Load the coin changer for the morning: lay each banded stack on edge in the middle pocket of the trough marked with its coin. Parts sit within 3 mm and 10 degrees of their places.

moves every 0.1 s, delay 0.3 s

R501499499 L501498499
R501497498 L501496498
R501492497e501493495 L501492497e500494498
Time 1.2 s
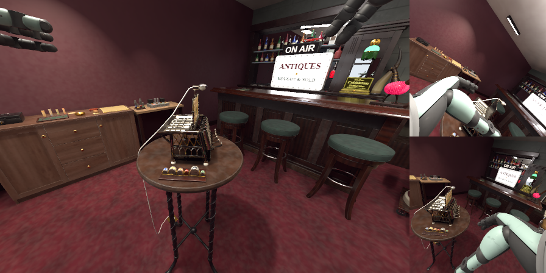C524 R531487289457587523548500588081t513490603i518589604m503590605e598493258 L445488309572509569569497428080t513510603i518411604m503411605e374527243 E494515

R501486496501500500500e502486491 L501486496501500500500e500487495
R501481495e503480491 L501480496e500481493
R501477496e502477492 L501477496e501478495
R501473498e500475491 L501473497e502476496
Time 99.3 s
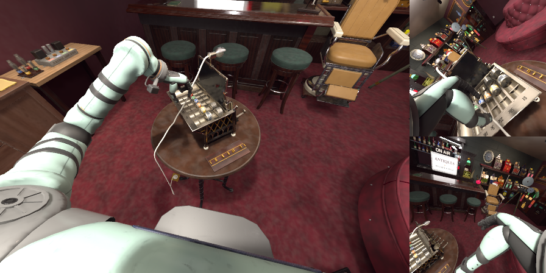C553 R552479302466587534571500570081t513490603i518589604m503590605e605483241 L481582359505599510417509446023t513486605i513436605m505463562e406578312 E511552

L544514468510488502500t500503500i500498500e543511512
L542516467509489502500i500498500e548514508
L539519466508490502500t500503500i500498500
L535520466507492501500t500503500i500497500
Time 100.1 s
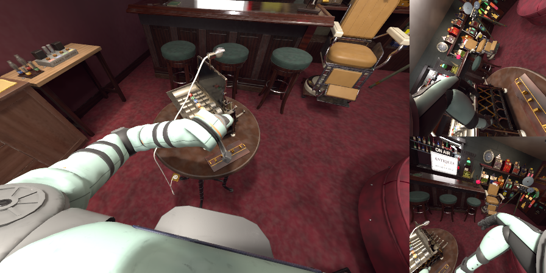C553 R552480302466587534571500570081t513490603i518589604m503590605e604483241 L516597331491593535437521426029t512489605i513432605m505463562e437590316 E511552

L500501497
hold
hold
hold
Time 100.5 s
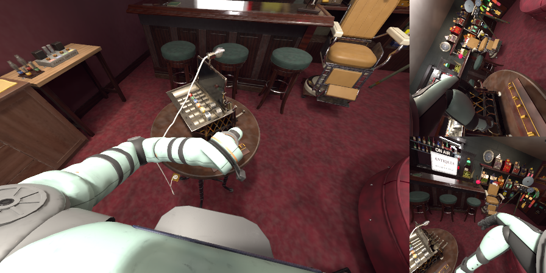C552 R552480303466587534571500570081t513490603i518589604m503590605e604483241 L521602325489592537439523424032t512492605i513430605m505463562e446596312 E511552

hold
L499499499
L498499499500499500500
hold
hold
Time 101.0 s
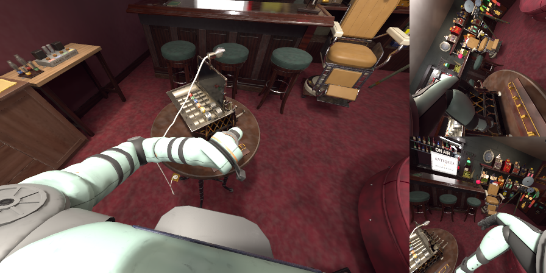C553 R552480302466587534571500570081t513490603i518589604m503590605e604483241 L521601325489592537439523425032t512492605i513430605m505463562e446596311 E511552

hold
hold
hold
hold
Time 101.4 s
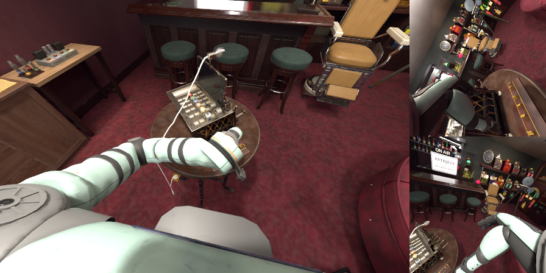C553 R552480302466587534571500570081t513490603i518589604m503590605e604483241 L521601325489592537439523424032t512492605i513430605m505463562e447596311 E511552

hold
hold
hold
hold
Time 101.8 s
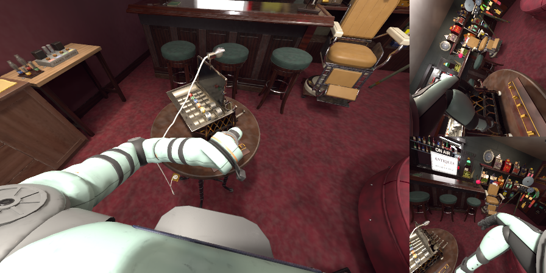C553 R552480302466587534571500570081t513490603i518589604m503590605e604483241 L521601325489592537439523424032t512492605i513430605m505463562e447596311 E511552

hold
hold
hold
hold
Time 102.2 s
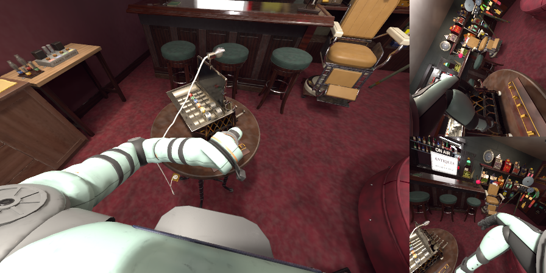C553 R552480302466587534571500570081t513490603i518589604m503590605e604483241 L521601325489592537439523424032t512492605i513430605m505463562e447596311 E511552

done
